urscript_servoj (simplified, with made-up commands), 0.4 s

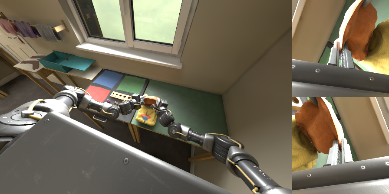R joints 42 7 -97 83 34 -42 -19, 562 106 190, 80 48 -36, 49 -17 85, 7. L joints 43 46 -103 108 43 -41 -13, 549 219 190, 87 -24 -42, -48 -27 -83, 7. Torso joints 934. Base. Head 22 53. Camera 119 28 822, 56 23 -80, 38 -93 0
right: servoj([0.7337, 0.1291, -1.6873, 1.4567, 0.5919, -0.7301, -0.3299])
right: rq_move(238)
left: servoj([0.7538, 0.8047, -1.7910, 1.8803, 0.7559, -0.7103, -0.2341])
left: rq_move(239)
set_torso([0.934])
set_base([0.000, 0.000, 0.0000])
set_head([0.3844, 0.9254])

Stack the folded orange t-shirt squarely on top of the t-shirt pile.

right: servoj([0.6902, 0.1192, -1.7463, 1.4697, 0.7462, -0.7206, -0.4291])
right: rq_move(239)
left: servoj([0.6694, 0.7870, -1.7985, 1.8981, 0.9204, -0.6783, -0.3818])
left: rq_move(244)
set_base([0.000, 0.000, -0.0002])
set_head([0.3820, 0.9254])
